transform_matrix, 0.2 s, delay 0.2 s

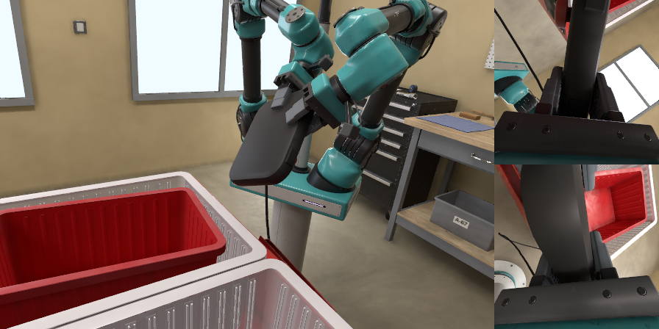R 540 108 433, 71 -4 -70, 56 -56 60, 34. L 604 165 427, 7 -70 -71, 56 -56 61, 35. Camera 1297 385 618, -83 -40 -38, -46 88 8
right matrix: 0.415 0.564 0.714 0.540 0.826 -0.562 -0.036 0.108 0.382 0.605 -0.699 0.433; gripper: 0.034
left matrix: 0.824 0.563 0.066 0.604 0.440 -0.562 -0.701 0.165 -0.357 0.606 -0.710 0.427; gripper: 0.035

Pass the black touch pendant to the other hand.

right matrix: 0.421 0.574 0.703 0.541 0.831 -0.555 -0.044 0.112 0.365 0.602 -0.710 0.434; gripper: 0.000
left matrix: 0.827 0.560 0.046 0.605 0.416 -0.555 -0.721 0.161 -0.378 0.615 -0.692 0.427; gripper: 0.065
